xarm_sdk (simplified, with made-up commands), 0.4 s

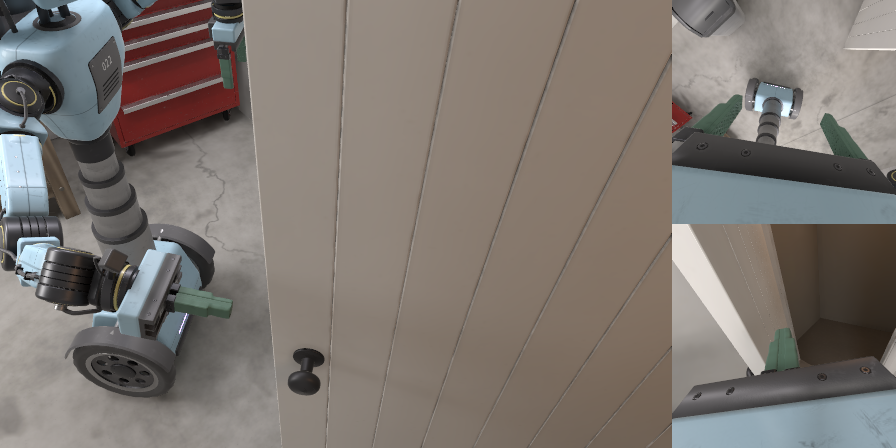R 579 -677 1222, 99 1 -15, 1 -100 -1, 0. L 421 -10 1192, 0 0 -100, 0 -100 0, 110. Camera 767 -1099 1832, -6 70 -71, 99 12 3
right.set_servo_cartesian([579.5, -677.5, 1222.3, -177.5, -81.5, -2.2])
right.set_gripper_position(0)
left.set_servo_cartesian([420.7, -9.8, 1192.4, -180.0, 0.0, 0.0])
left.set_gripper_position(850)

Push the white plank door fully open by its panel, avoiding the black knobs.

right.set_servo_cartesian([637.6, -660.9, 1225.6, -176.5, -81.4, -3.2])
left.set_servo_cartesian([421.5, -9.6, 1192.1, -180.0, 0.0, 0.0])
